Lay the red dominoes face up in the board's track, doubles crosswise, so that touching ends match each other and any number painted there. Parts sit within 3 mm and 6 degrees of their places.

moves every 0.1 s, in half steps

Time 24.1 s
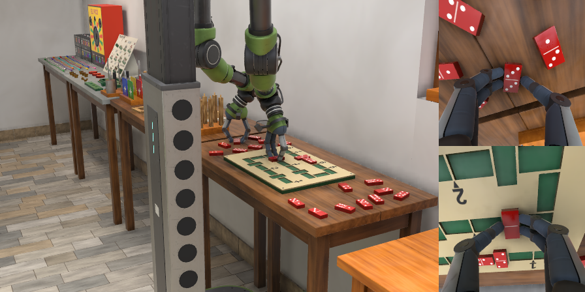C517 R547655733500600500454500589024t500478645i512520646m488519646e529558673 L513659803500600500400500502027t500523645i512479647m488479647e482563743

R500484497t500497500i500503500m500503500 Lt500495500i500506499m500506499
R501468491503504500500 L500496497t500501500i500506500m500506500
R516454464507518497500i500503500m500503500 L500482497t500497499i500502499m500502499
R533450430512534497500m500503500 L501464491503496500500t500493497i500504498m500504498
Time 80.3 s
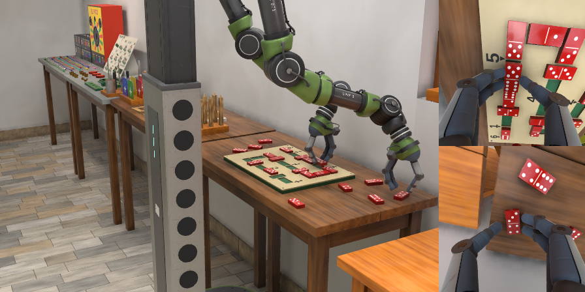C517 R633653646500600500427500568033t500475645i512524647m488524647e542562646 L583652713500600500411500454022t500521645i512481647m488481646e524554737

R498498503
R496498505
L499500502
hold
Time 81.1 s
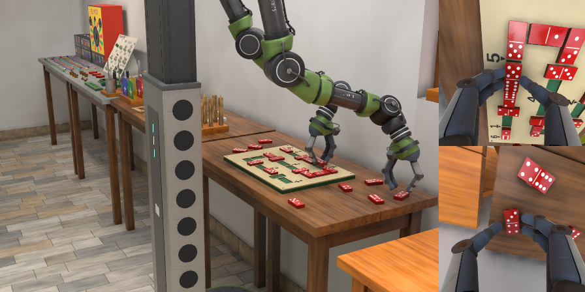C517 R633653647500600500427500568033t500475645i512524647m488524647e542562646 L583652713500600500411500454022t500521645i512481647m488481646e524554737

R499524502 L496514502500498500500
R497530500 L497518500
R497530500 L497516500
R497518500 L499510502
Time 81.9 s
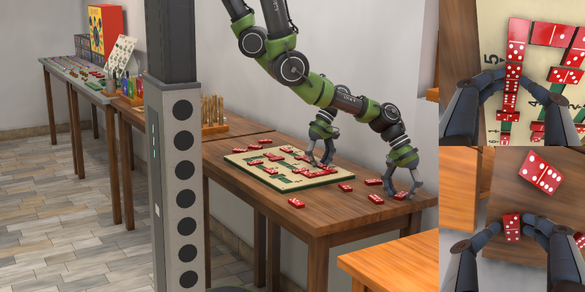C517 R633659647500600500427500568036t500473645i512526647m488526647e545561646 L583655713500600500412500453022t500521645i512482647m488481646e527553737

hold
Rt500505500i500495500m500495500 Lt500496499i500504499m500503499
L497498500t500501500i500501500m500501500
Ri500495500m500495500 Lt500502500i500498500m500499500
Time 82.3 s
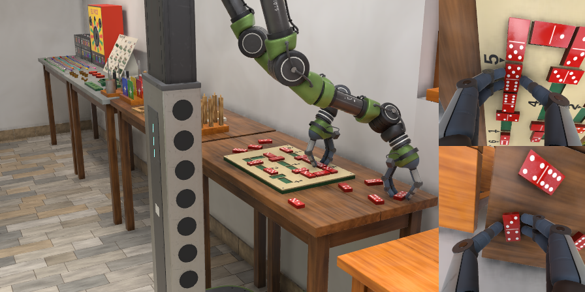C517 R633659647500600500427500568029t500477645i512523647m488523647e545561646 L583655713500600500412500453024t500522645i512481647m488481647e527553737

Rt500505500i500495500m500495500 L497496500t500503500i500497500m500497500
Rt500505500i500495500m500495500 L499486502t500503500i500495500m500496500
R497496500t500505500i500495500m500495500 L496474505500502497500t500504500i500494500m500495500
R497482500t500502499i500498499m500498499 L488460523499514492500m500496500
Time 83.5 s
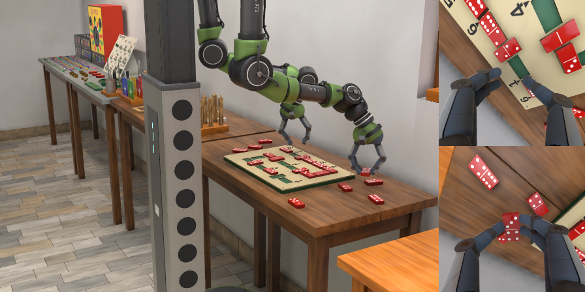C517 R608646668500600499406501534023t500480645i512520646m488520647e519563641 L566645749517599499405517528036t500527645i512474647m488474647e491563746

R380500601502442501500 L442506631516580519500
R378500602502442501500 L441506633511580525500
R378500602502442501500 L440508632506582526500
R378500602502442501500 L439506633505582521500
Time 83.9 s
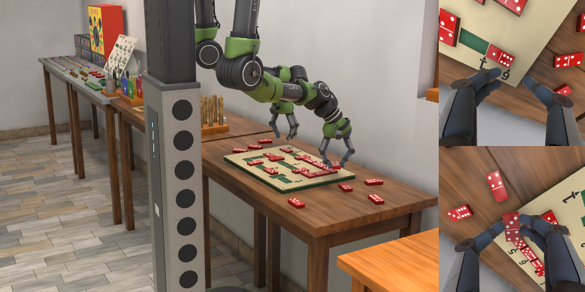C517 R588646685501600499400501500023t500480645i512520646m488520647e511562631 L556646771504600498428504569036t500527645i512474647m488474647e486563746

R379502600502442501500 L437504632505582511500
R380506598503444502500 L436506629504580505500
R385508595503446502500 L441510623504576501500
R399514582503454502500 L448518606504566501500
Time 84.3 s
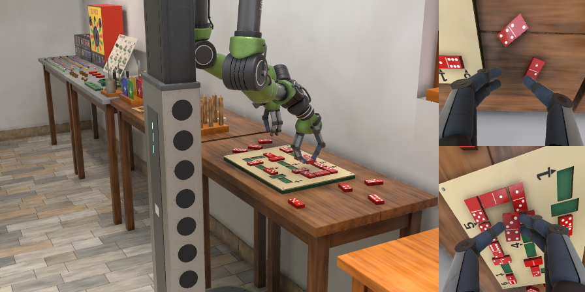C517 R568647701501600499405501468022t500480645i512520646m488520647e514561624 L546647793500600498466502594036t500527645i512474647m488474647e479563743

R418522566502462501500 L459526584503554500500
R448528544500476503500 L474528553503534500500
R474528523 L488528526503518500500
L496518509
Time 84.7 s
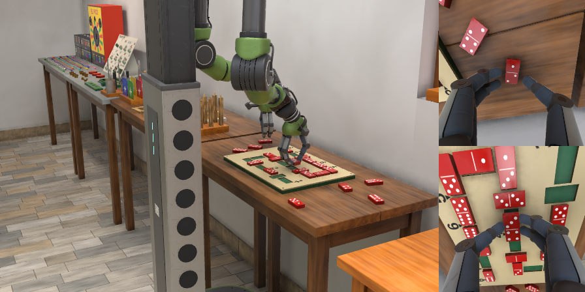C517 R559651708500600499411500455022t500480645i512520646m488520647e519561625 L542652802500600499484501599036t500527645i512474647m488474647e478563741

R496510502502498501500 L499510502
hold
R498500499
hold
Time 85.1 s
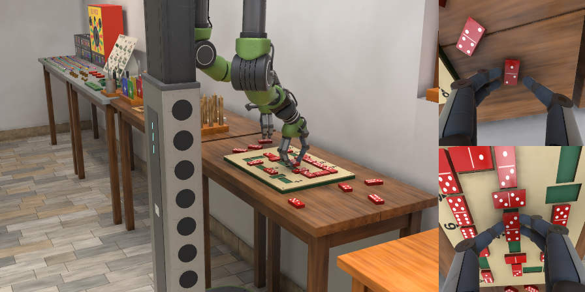C517 R559652709500600500411500455022t500480645i512520646m488520647e519562626 L542653802500600500485500599036t500527645i512474647m488474647e478563742

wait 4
R500500497
hold
hold
hold
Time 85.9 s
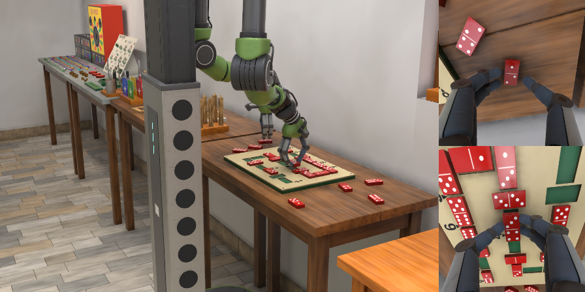C517 R559652708500600500411500455022t500480645i512520646m488520647e519561625 L542653802500600500485500599036t500527645i512474647m488474647e478563742

R498506499 L498512499
R498514499 L498524499
R498518499 L498532499503498500500
R498518499 L498530499
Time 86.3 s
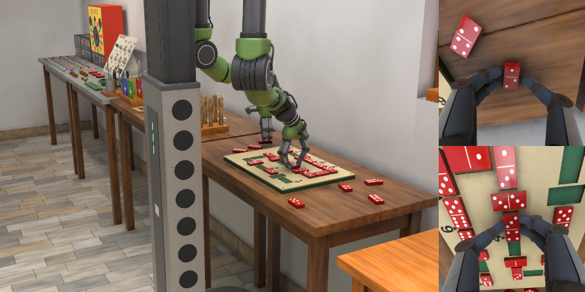C517 R559654708500600500411500455022t500480645i512520646m488520647e519562626 L542657802500600500484500599036t500527645i512474647m488474647e479563742

L500520497
L500508497500500500500
hold
hold
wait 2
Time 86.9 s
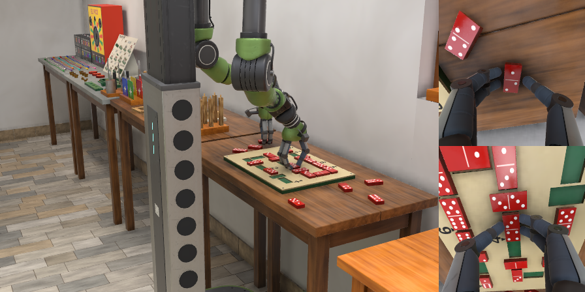C517 R559655708500600500411500455022t500480645i512519646m488519646e519562627 L542659802500600500484500599036t500527645i512474647m488474647e480563743

Rt500504499i500497499m500496499 Lt500495500i500505500m500505500
Rt500499500i500499500m500499500
Rt500498500i500502500m500502500 Lt500495500i500505500m500505500
R498496499t500497500i500503500m500503500 Lt500495500i500505500m500505500
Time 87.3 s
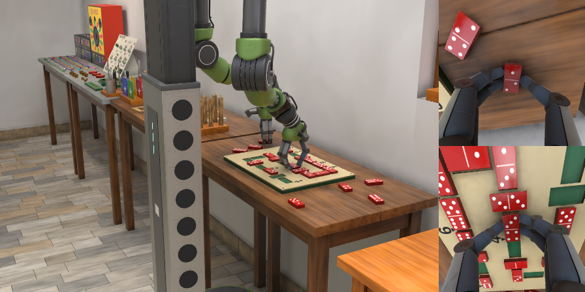C517 R559655708500600500411500455024t500478645i512520646m488520647e519562627 L542659802500600500484500599027t500523645i512478647m488479647e480563743

R498486499t500497500i500504500m500505500 Lt500495500i500505500m500505500
R504472495t500497500i500504500 L500496500t500501500i500506500m500502500
R519460477500504500500t500497500m500504500 L498482499t500497499i500503499m500502499
R538454454500508500500i500502500 L502464494500504500500t500494497i500504498m500504498
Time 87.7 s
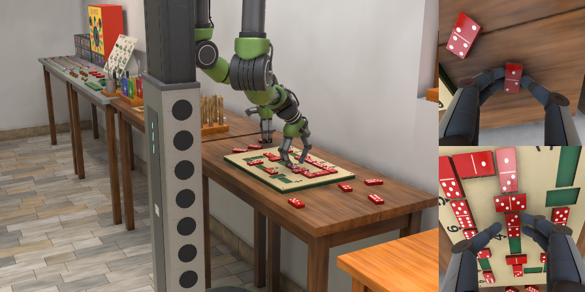C517 R561650706500600500410500456033t500474645i512525646m488525647e518561625 L542657802500600500484500599024t500522646i512481647m488481647e480563743

R557462430498512499500i500502500 L514444463500524500500t500489496i500505497m500506497
R570476417500516497500t500499500 L528432427498548499500m500506498
R577488407501518498500 L543444388498572499500t500492498i500507498
R578494406501518498500 L554464364498586499500
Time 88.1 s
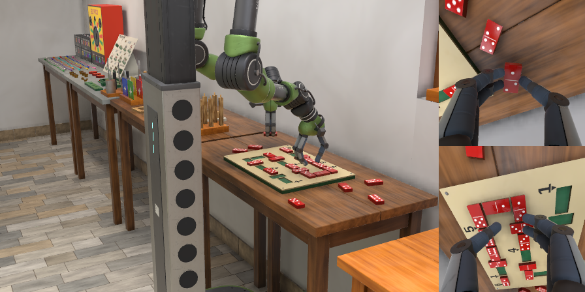C517 R573646692500600500407500464035t500473645i512526647m488526647e510560621 L548647789500600500514500599023t500520645i512481646m488480646e472562740

R579498404498518499500 L560484351498596499500
R581502408498516499500 L563494348498600499500
R580508410498516499500 L563502348498598499500
R576512415500516497500 L561508354498594499500
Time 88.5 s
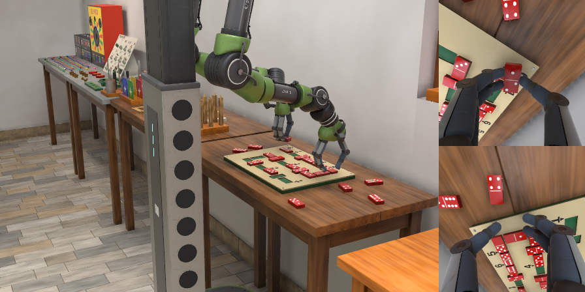C517 R587647677499600500404499473036t500473645i512526647m488526647e503560628 L558646763500600501565500576023t500520645i512481647m488480646e466561744

R564520425500514497500 L552514373498582499500
R549526439498512499500 L543520396498566499500
R530528462 L526524433497544500500
R514524483 L513526465
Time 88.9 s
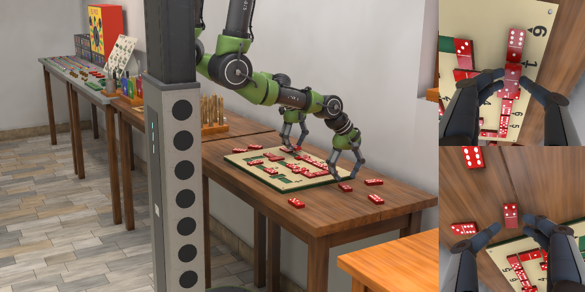C517 R595651668500600500402500479036t500473645i512526647m488526647e504561635 L565649748499600501587500549023t500520645i512481647m488480646e470562748

R502516494 L505518486
L501510496498502499500
hold
L497500500498500499500
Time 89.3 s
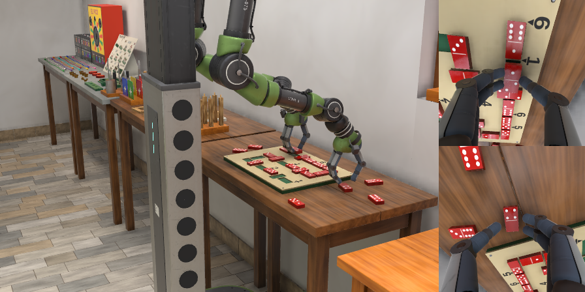C517 R595653667500600500402500480036t500473645i512526647m488526647e505561635 L566652746500600500589500546023t500520645i512481647m488480646e471562748

hold
L498500499
R499506502 L498504499
R499520502 L498512499501500498500
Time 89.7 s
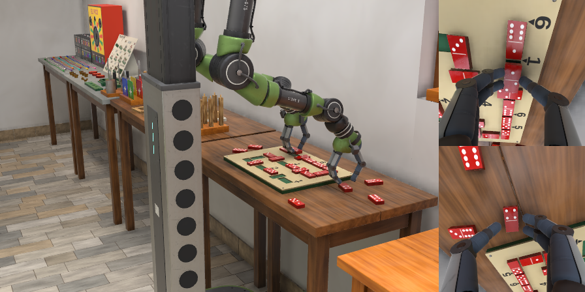C517 R595654667500600500402500480036t500473645i512526647m488526647e505561635 L566652746500600499589501546023t500520645i512481647m488480646e471562748

R500528500 L497516500
R498532499 L497518500
R498524499 L497514500
R497514500 L500508500
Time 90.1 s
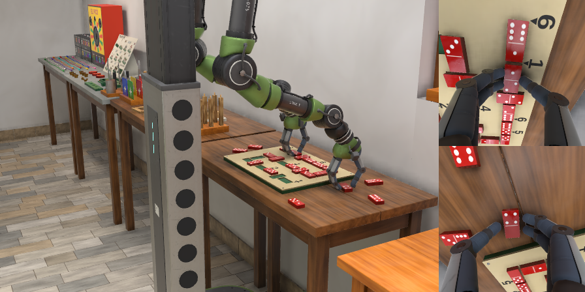C517 R595659667500600500402500480036t500473645i512526647m488526647e507561636 L565655746500600500589500546023t500520645i512481647m488480646e472562748

hold
R500500500501500498500
hold
R498500499
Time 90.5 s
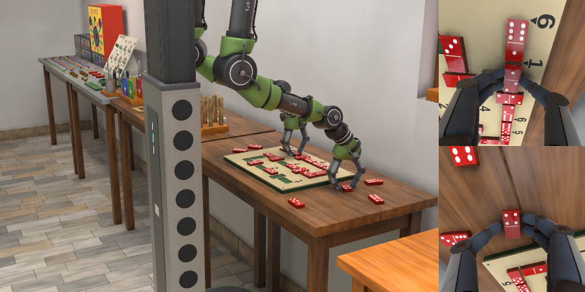C517 R595659667501600500402501480036t500473645i512526647m488526647e508562636 L566655746500600500589500546023t500520645i512481647m488480646e472563747

hold
Rt500503500i500496500m500496500 Lt500494498i500505498m500505499
Rt500504500i500495500m500495500 Lt500498500i500502500m500502500
Rt500504500m500495500 L498498499t500501500i500499500m500499500
Rt500504500i500495500m500495500 Lt500502500i500498500m500498500
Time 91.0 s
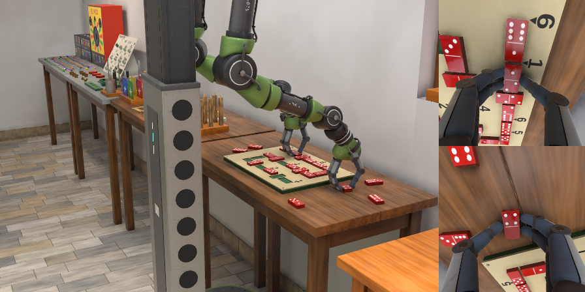C517 R595659667500600500402501480028t500476645i512522647m488522647e507561636 L566655746500600500589500546024t500521645i512480647m488480647e472563748

Rt500504500i500495500m500495500 L497496500t500503500i500496500m500496500
Rt500504500i500495500m500495500 L497488500t500504500i500495500m500495500
R500496500t500501500i500499500m500499500 L496478502500498500500i500495500m500496500
R499482502t500503499i500498499m500497499 L485466514500492500500t500503500i500497500
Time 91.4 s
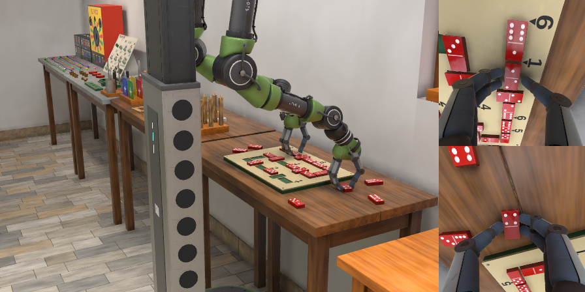C517 R595659667500600500402500480024t500478646i512520647m488519647e507561636 L565653746500600500589500546033t500525645i512476647m488475647e471562748

R495464506t500507498i500495498m500495498 L470458528500484500500
R477444528500496500500t500509497i500494498m500493498 L453462545500474500500
R453432555500492500500m500494498 L441472558500468500500
R428442586500488500500t500509497i500493498m500493498 L433484565500464500500
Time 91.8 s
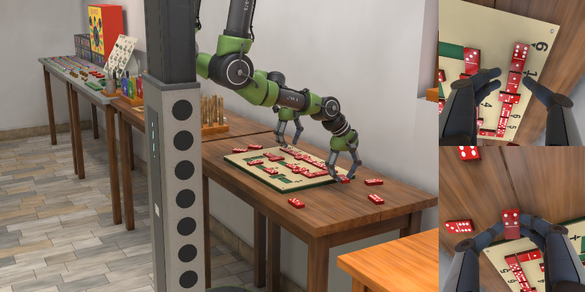C517 R592651671500600500403500478023t500479645i512519647m488519647e504560633 L559647753500600500582500557035t500527645i512474647m488474647e464561747

R413462607500484503500 L431492569500462500500
R406484620500484503500 L431496569502462501500
R404494623500482503500 L431500569502462501500
R402500626502482501500 L433502570503462500500
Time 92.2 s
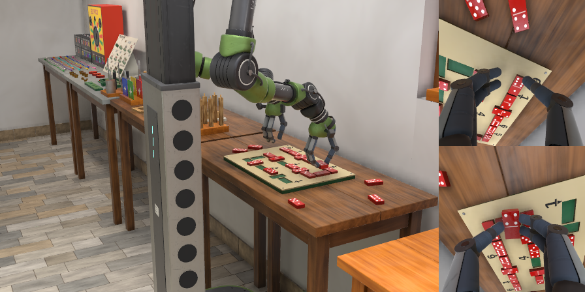C517 R577646690500600499405500469022t500479645i512519646m488519647e508560624 L547646765500600499567500574035t500527645i512474647m488474647e456559743

R402502626502482501500 L431506569502462501500
R403504625502484501500 L432508567502464501500
R407508618502484501500 L437512563500466500500
R418514604502486501500 L447520553501472498500
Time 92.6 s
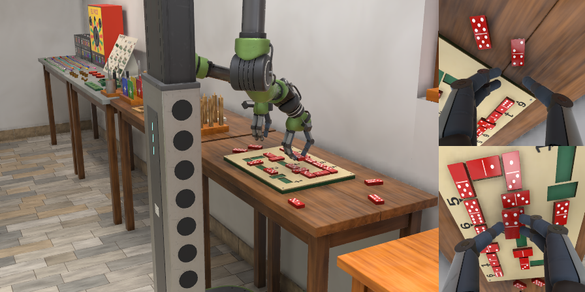C517 R563647709500600500408500460022t500479645i512519646m488519647e520562627 L537647775500600500552500586035t500527645i512474647m488474647e453557734

R433520582500488503500 L459526540502478501500
R457526553 L476526522
R478526526 L489520509502494501500
R493518510 L496512502
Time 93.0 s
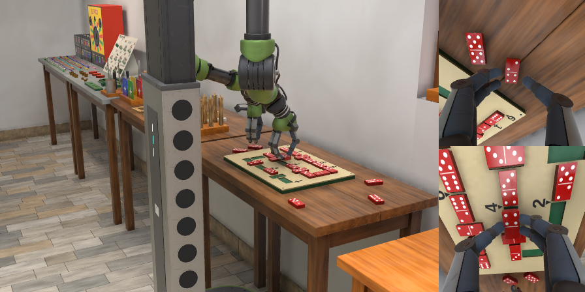C517 R553650722500600500411500455022t500479645i512519646m488519647e524563636 L531651781500600500541500591035t500527645i512474647m488474647e455557731

hold
R498502499
hold
hold
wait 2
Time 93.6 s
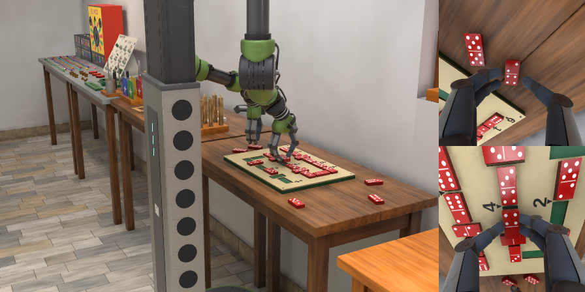C517 R552652723499600500411499455022t500479645i512519646m488519647e524563636 L531653782500600500541500591035t500527645i512474647m488474647e455557731

L501500498
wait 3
R498508499501498498500 L498512499
R498516499 L498526499
R498518499501498498500 L498534499
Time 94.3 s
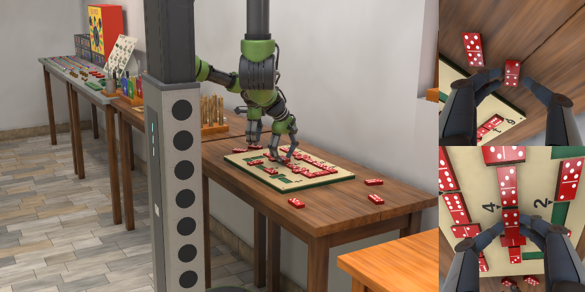C517 R552653723500600500411500454022t500479645i512519646m488519647e524563636 L531655781500600500541500591035t500527645i512474647m488474647e456558732

R500516500 L500530500
R501512498 L498520499
hold
hold
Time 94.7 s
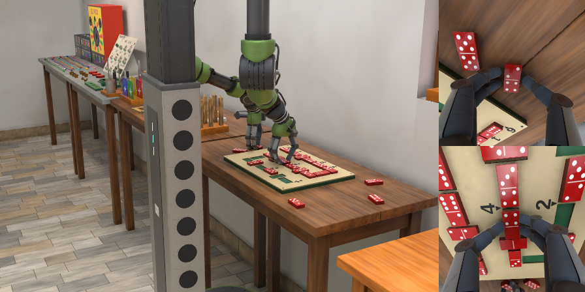C517 R552655723500600500411500454022t500480645i512519646m488519647e524563637 L531659781500600500541500591035t500527645i512474647m488474647e457558732

hold
hold
R500500497
hold
R501500496
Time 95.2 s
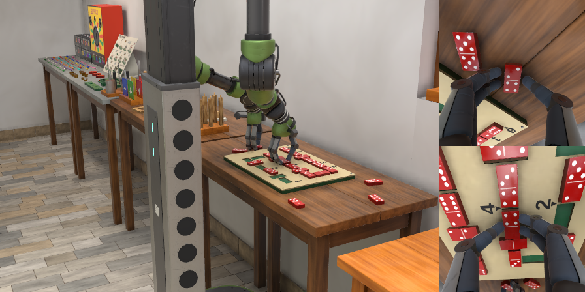C517 R552655723500600500411500454022t500479645i512519646m488519647e524563637 L531659781500600500541500591035t500527645i512474647m488474647e457558732

R501502496
R500502497
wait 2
Rt500504499i500496499m500496499 Lt500495500i500505500m500505500
R500500497t500501500i500500501m500500501
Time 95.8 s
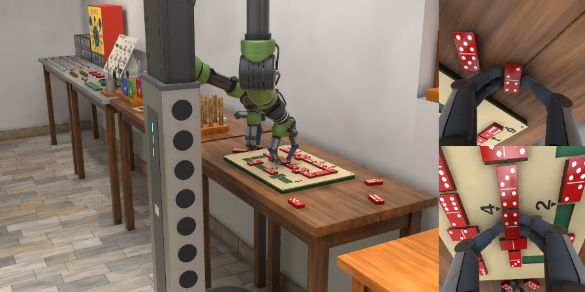C517 R552655723500600500411500454023t500479645i512519646m488519647e524563637 L531659781500600500541500591032t500525645i512476647m488476647e457558732

Rt500498500i500502500m500502500 Li500505500m500505500
R500498497t500498500i500503500m500503500 Lt500495500i500505500m500505500
R498488499t500497500i500505500m500505500 Lt500495500i500505500m500505500
R499474494500502497500t500492500i500509500m500510500 L501496498t500501500i500506500m500502500
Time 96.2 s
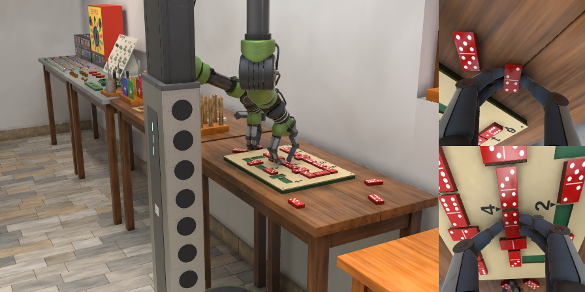C517 R552654722500600500411500454029t500476645i512523647m488522647e524563637 L531659781500600500541500591024t500521646i512480647m488480647e457558732

R498460472501514498500t500484500i500516500m500517500 L501484498t500498499i500503499m500502499
R499454440500532500500t500485500i500516500m500516500 L501466496500496500500t500494498i500504498m500505498
R499462408500548500500 L500444476500476500500t500489496i500505497m500506497
R500476391500558500500t500495500i500506500 L499432450500452500500m500505498
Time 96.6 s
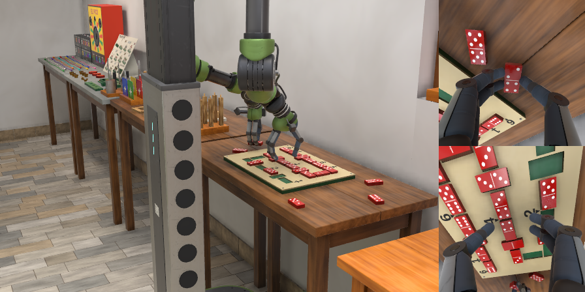C517 R552647712500600501404501472060t500461645i512538647m488538647e522562628 L531653779500600500534500594023t500521645i512481646m488481646e455557733

R499488381498564499500 L501442427500426500500i500506498m500506498
R499496378498566499500 L500464414500410500500t500492498i500507498m500507498
R499498378498566499500 L502482405500400500500
R501500380500566500500 L501492402500398500500
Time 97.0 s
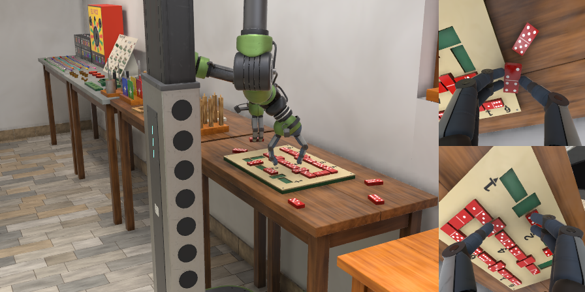C517 R552646691501600500401501510062t500460645i512539647m488539647e520559616 L531646765501600500482500598023t500520645i512480646m488480646e453558744

R501500380499566502500 L503496401498398496500
R500500377499566502500 L500496401495398489500
R497500377498566499500 L500494401492400484500
R497500377498566499500 L497494402488400482500
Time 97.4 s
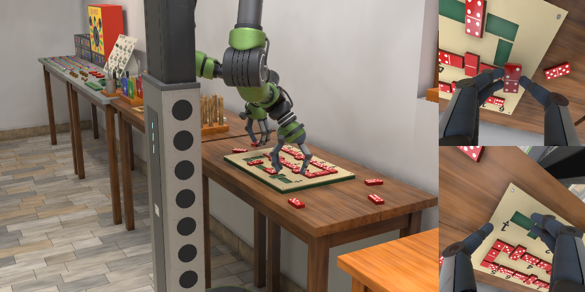C517 R553646670500600500412500548062t500460645i512539647m488539647e513555606 L532646748509600501430506572023t500520645i512480646m488480646e459560751

R498500380498566499500 L499494403482400487500
R498502383500564500500 L499498403479400495500
R500504394500558500500 L501500402477398501500
R499506406498552499500 L501502402480398508500
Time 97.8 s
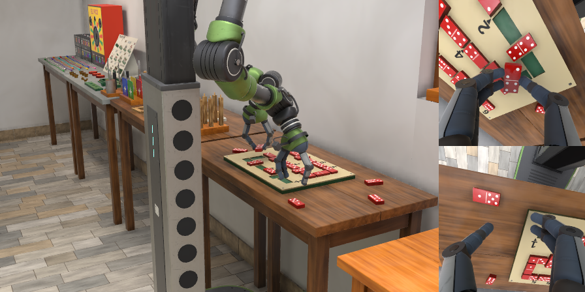C517 R552647651500600500435500576062t500460645i512539647m488539647e497550603 L532645731514599498403514520023t500520645i512480646m488480646e462560753

R500510418498546499500 L503506404485402514500
R499514430498540499500 L504512409492406521500
R498518442497532500500 L504520419496418522500
R498522454499524502500 L504524434500432520500
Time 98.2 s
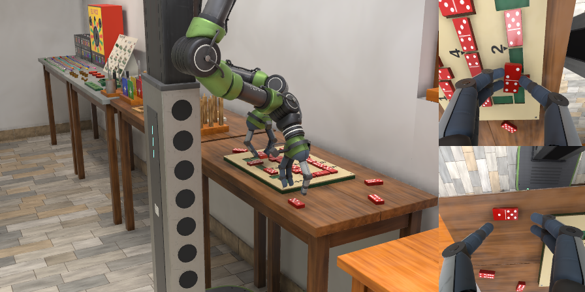C517 R552649639500600500455500589062t500460645i512539647m488539647e482549615 L532647716505600499405504468023t500520645i512480646m488480646e469562752

R500524473500514500500 L502528457501456513500
R502524487 L502528477500476507500
R501516496498502499500 L500520493
hold
